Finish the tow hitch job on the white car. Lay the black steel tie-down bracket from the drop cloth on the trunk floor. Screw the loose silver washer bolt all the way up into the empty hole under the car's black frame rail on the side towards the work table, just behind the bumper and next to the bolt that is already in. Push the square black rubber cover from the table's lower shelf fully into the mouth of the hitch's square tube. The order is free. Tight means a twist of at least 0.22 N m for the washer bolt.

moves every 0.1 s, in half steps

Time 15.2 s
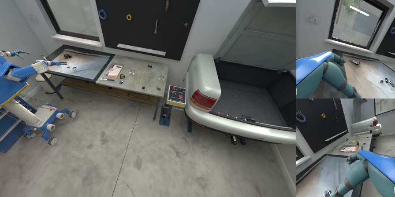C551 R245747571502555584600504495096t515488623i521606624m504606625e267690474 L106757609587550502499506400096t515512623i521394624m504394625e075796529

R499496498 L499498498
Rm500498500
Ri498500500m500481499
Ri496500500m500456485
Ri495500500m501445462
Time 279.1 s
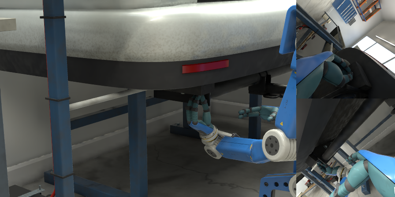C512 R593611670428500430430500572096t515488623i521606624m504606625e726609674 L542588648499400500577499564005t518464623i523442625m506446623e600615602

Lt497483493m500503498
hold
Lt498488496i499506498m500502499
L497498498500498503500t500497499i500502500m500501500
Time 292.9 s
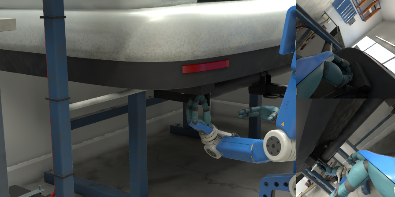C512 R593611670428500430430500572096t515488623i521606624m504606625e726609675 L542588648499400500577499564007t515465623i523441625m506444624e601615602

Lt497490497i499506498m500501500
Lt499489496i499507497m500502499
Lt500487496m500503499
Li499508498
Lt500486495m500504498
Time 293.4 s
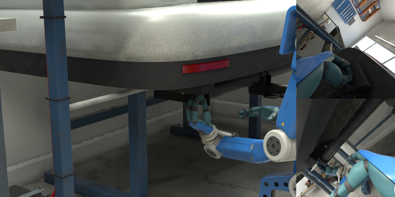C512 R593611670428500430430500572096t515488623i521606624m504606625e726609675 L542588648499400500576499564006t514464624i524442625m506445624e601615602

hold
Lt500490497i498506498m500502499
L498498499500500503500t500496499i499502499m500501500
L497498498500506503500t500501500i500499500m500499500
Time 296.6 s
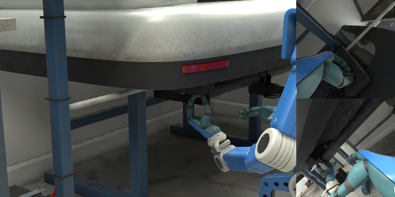C512 R593611670428500430430500572096t515488623i521606624m504606625e726609674 L542588648501400499573501432014t516469624i523440625m506441625e586606565

L500496497499592502500t500492498i500501499m500501499
Lt501484496i499506498m500506498
L502496501500472500500t502477491i499510496m500510495
L500496503500414500500t503477491i498510497m499509496
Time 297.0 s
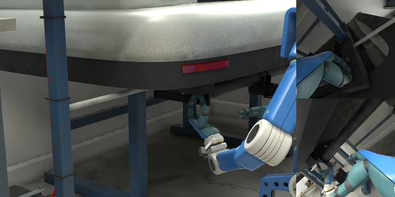C512 R593611670428500430430500572096t515488623i521606624m504606625e726609674 L542588648501400500561501421007t516464623i524442624m506443624e578599560

L500496503501376498500t503477491i498510496m499508496
L499498502501364498500t501478491
L497498500501360498500
L497498500501362498500t498479491
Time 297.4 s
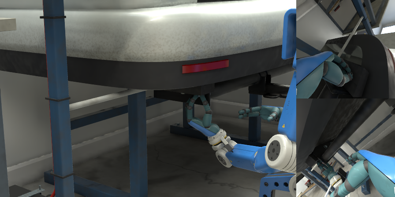C512 R593611670428500430430500572096t515488623i521606624m504606625e726609674 L542588648502400500600502492005t518463623i523442624m505445623e596613576

L496498499501360498500
L496498499502366497500t498483493i499507497m500504498
L497498500502402497500t499493498i500503499m500502499
Lt500501500i500499500m500499500
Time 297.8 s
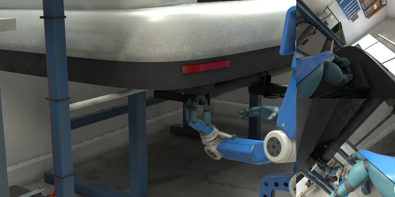C512 R593611670428500430430500572096t515488623i521606624m504606625e726609674 L542588648502400500580501561005t519464623i524442624m505445623e601615601

L497498498500524497500t500503500i500497500m500496500e497502470
L497498498501584498500
L500498497498622499500
L501498498500630500500i500501500
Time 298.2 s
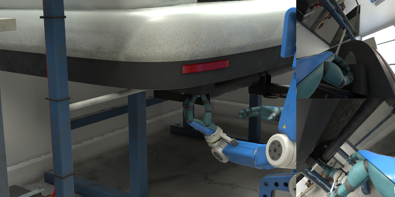C512 R593611670428500430430500572096t515488623i521606624m504606625e726609674 L542588648501400500599501512013t518468624i523440624m505441623e600615588

L502498497498632499500
L501500498498634499500t497501500i500500501m501500502
L501498498497636500500i500501501
L501498498499630502500t498500501i500497501m501497502
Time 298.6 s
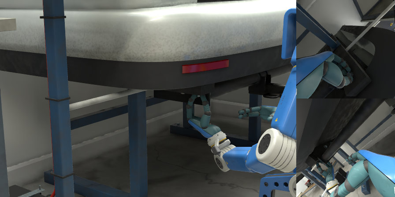C512 R593611670428500430430500572096t515488623i521606624m504606625e726609674 L542588648501400500573501432013t516469624i523440625m506441625e587606565

L501496498500594500500t500491498i500502499m500501499
L501496498500544500500t501481494i499507497m500506497
L502496501500472500500t502475490i498512496m500511495
L500496503500412500500
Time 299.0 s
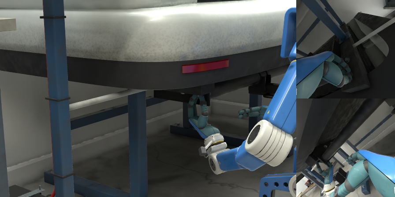C512 R593611670428500430430500572096t515488623i521606624m504606625e726609674 L542588648501400500560501420007t515464623i523442624m506443623e579599559

L500498503501376498500
L499498502501364498500e598576603
L497498500500360500500
L497498500501362498500m499507497
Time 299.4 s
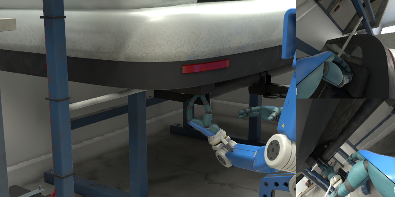C512 R593611670428500430430500572096t515488623i521606624m504606625e726609674 L542588648502400500600502493007t515464623i523442624m507443623e596612576

L497498500501362498500
L497498500502368497500
L497498500502404497500
L498498499502452497500t500478491m500504498
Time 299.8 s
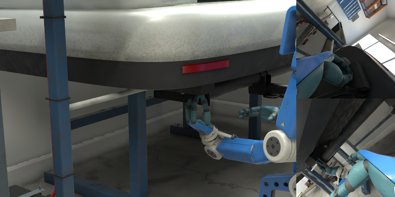C512 R593611670428500430430500572096t515488623i521606624m504606625e726609674 L542588648502400500580501560006t517464623i523442625m506445623e601615600

L498498499t499479492
hold
Lt499480492m500503498
Lt498482493m500503499
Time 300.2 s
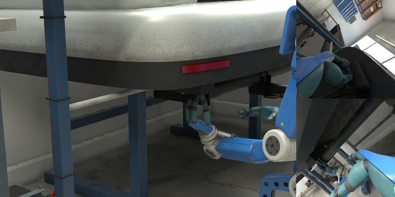C512 R593611670428500430430500572096t515488623i521606624m504606625e726609674 L542588648502400500579501562006t517464623i523441625m506445623e600615602

Li499509497m500502499
Lt498483493
Lt498483494
Lt498484494
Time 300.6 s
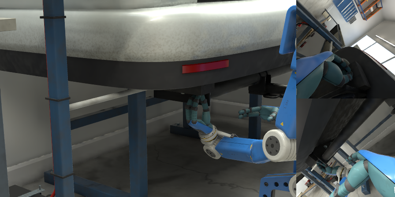C512 R593611670428500430430500572096t515488623i521606624m504606625e726609674 L542588648502400500579501562006t517464623i524442625m506444623e600615602

Li498508497
L497498498500494497500t499492498i499504499m500501500
L498498496499490494500t501500500i500499500m500499500
L498498496499520494500t500502500i500498500m500497500
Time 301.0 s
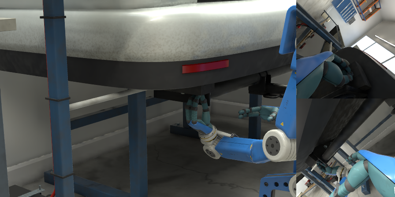C512 R593611670428500430430500572096t515488623i521606624m504606625e726609674 L542588648500400500577500564009t517466624i524441625m506444623e601615602

L500498497500570497500t500502499i500497500m500496500
L500498497501612498500
L501498498501630498500
L504500498501636498500e447468353
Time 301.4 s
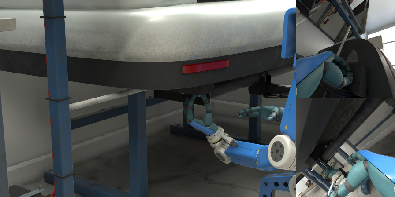C512 R593611670428500430430500572096t515488623i521606624m504606625e726609674 L542588648500400500600500498015t516469623i524438625m506440624e600615584

L504500498500634500500t500500501i500499501m500498502
L501500498500634500500t499502501i500503501m500501502
L501498498500632500500t499502501i500499500m500498501
L500498497500604500500t500492499i499504499m500503499
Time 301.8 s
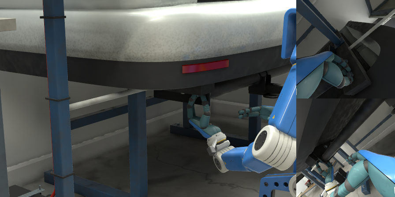C512 R593611670428500430430500572096t515488623i521606624m504606625e726609674 L542588648499400500564500423016t515470624i524439625m506439625e584603562

L500496497500560500500t500495500i500503500m500502500
L500496500500494500500t500493498i500505499m500504499
L502496501500428500500t501487495i499507497m500507497
L502496501500384500500t502481492i498509496m500509495
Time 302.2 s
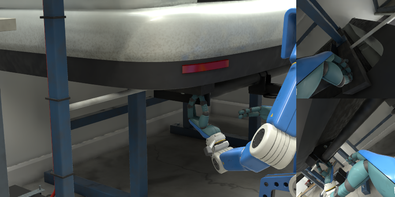C512 R593611670428500430430500572096t515488623i521606624m504606625e726609674 L542588648499400500572500431007t517465623i523443624m506442624e582602561

L500498503498366499500t501485494i499506498m500506497
L499498502498364499500t500483493i499507497m499508496
L499498502498364499500t500480492i499508497m499508496
L497498500498364499500
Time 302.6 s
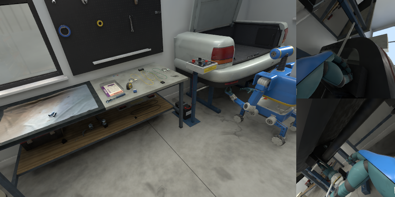C532 R803795715407500462462500593096t515488623i521606624m504606625e927793669 L747772714500400500596500472006t517464623i524444624m506443624e775799630

L498498501499364498500i498508497m500509496
L498500501499392498500t499490497i499504499m500504499
L499500502501434498500t499500500i500499500m500499500
L498498501501502498500t499502500i500498500m500497500e492498498
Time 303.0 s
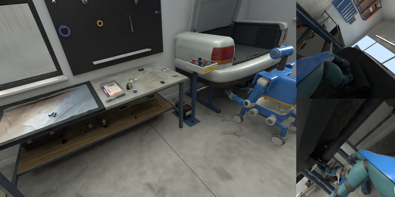C532 R803795715407500462462500593096t515488623i521606624m504606625e927793669 L747772714500400500595500530008t518466624i524443624m506443624e785799649

L498498499502568499500t499502500i500498500
L500498500501614498500m500498500
L501498498500632500500i500499500
L502498499500636500500t500499499
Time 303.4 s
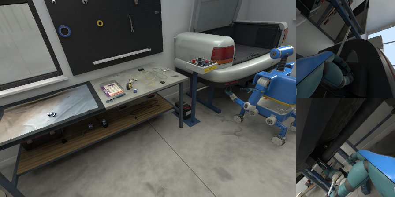C532 R803795715407500462462500593096t515488623i521606624m504606625e927793669 L747772714500400500592500461013t517468624i523441624m506441624e777799633

L502498499502634501500t499500500i500498501m500498502
L501498498500632500500t499495499i500499500m500500501
L501498498500632500500t500486496i499505499m500505498
L499498498500606500500t501477492i498510497m499510495
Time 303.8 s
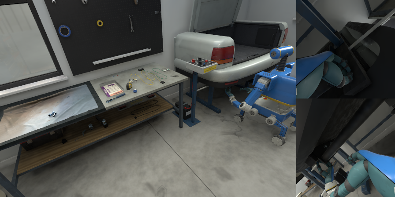C532 R803795715407500462462500593096t515488623i521606624m504606625e927793669 L747772714499400500531499405008t515465623i523441625m506443624e755788618

L498496499500562500500t502478491i498510496m499509495
L500496500499494502500t504478491i498510496m500506497
L501496502501430502500i499510496
L499496502502384501500
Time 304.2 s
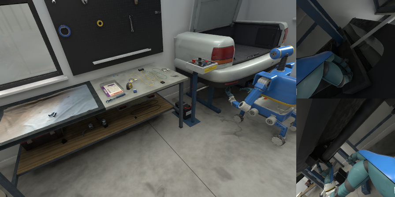C532 R803795715407500462462500593096t515488623i521606624m504606625e927793669 L747772714500400500540500408005t516463623i524442624m506444623e752786617

L498496501500366500500m500506498e630580555
L498496501498362499500
L496496501498360499500
L496496501500360500500
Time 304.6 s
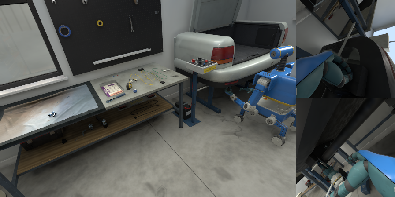C532 R803795715407500462462500593096t515488623i521606624m504606625e927793669 L747772714500400501596500471005t517464623i524443624m506445623e775798630

L496498501501360498500t501480492m500504498
L496498499501390498500t500490497i499504499m500502499
L498498499501434496500t499500500i500499500m500499500
L497498497501502498500t500502500i500498500m500497500
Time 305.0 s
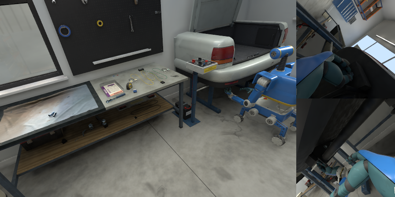C532 R803795715407500462462500593096t515488623i521606624m504606625e927793669 L747772714500400500596500529007t517466624i524442624m506445623e785799649

L499496498501566498500t500502499i500497500m500496500e470504432
L499496498500612500500e435498388
L502498499500632500500i500499500m500499500
L502500499501636498500
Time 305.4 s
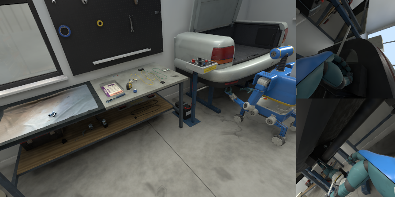C532 R803795715407500462462500593096t515488623i521606624m504606625e927793669 L747772714500400500592500461013t516469623i524440624m506441623e776799633

L501500498501634498500t500500501i500499501m500497503
L501498498502634501500t499500501i499498501m500497502
L501498498502634501500t500492498i499503499m500502499
L501496498500606500500t501482494i498509497m500508496
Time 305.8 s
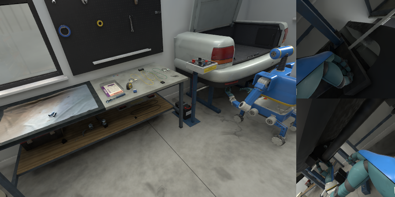C532 R803795715407500462462500593096t515488623i521606624m504606625e927793669 L747772714499400500530500405011t515466623i523440624m506441624e754787619

L499496498500562500500t499503501i500503501m500502501
L498496499500492500500t501495499i500501500m500499501
L499496502500428500500t503485495i499505498m500503498e561548510
L501496502500384500500t504480493i499506497m500506496
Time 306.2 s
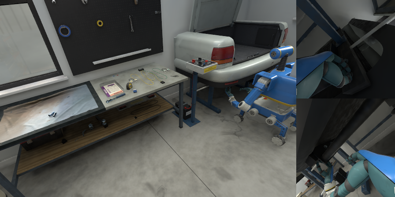C532 R803795715407500462462500593096t515488623i521606624m504606625e927793669 L747772714499400500541500409007t515465623i523442624m506443623e751785618

L499496502498368499500t503485495i499505498m500505498
L499498502498364499500t501483494i499507497
L498498501498364499500t500481493i498509497m499505498
L498498501498364499500t500480492
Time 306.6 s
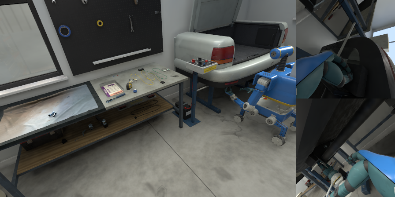C532 R803795715407500462462500593096t515488623i521606624m504606625e927793669 L747772714500400500596500472006t517464623i523442624m506445623e773798630

L496498501498362499500t500478491i498511496m500507497
L498498501499394498500
L498498501501440498500
hold
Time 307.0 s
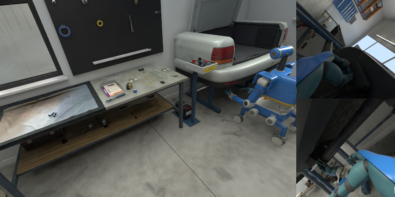C532 R803795715407500462462500593096t515488623i521606624m504606625e927793669 L747772714499400501596500529005t519464623i523442624m506445623e784799648

L498498499t497480492i499510497m500505498
hold
Lt496482493i498508497m500504498
Lt496483494i498507497
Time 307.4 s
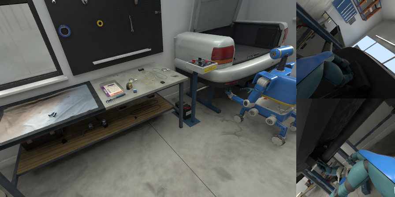C532 R803795715407500462462500593096t515488623i521606624m504606625e927793669 L747772714499400500595499530005t518464623i524443625m506445623e784799649

Lt495486495i498506498m500503499
Lt495487495m500502499
Li499505498
Lt495488496m500501499
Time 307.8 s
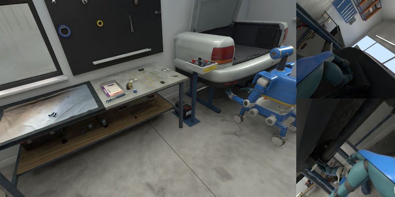C532 R803795715407500462462500593096t515488623i521606624m504606625e927793669 L747772714499400500595499530006t517464623i524442625m506445624e784799649

hold
Lt496486495i499506498m500503499
Lt497485494
Li498507498m500505499
